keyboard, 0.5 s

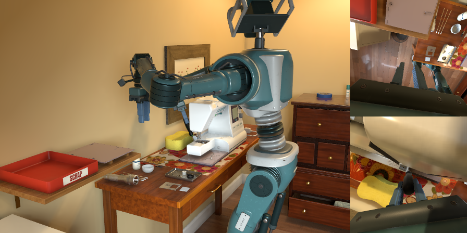R 56 435 1909, 33 94 0, 6 -2 -100, 25. L -120 284 1293, 0 100 0, 51 0 86, 23. Base. Camera 1382, 0 21 98, 100 2 0

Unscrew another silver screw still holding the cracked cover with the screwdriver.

R> f1 i19 e56 l1 x25
